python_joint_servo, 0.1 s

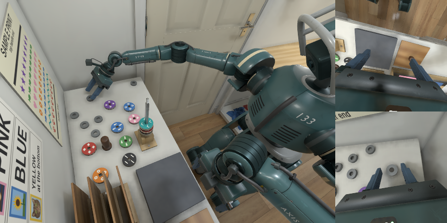R joints 76 54 -80 44 -72 43 -32, 674 -517 36, 69 14 -71, 18 -98 -1, 52. L joints 105 29 -88 99 104 -97 71, 435 84 167, 0 0 -100, 0 100 0, 110. Torso joints 268. Base. Camera 646 120 637, -36 -52 -77, -90 43 13
right.servo_j([1.335, 0.950, -1.401, 0.769, -1.257, 0.755, -0.558])
right.gripper.move(0.052)
left.servo_j([1.833, 0.500, -1.542, 1.728, 1.823, -1.685, 1.247])
left.gripper.move(0.110)
torso.move(0.268)
base.move(0.000, 0.000, 0.000)

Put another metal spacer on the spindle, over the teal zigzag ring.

right.servo_j([1.311, 0.900, -1.384, 0.693, -1.235, 0.746, -0.607])
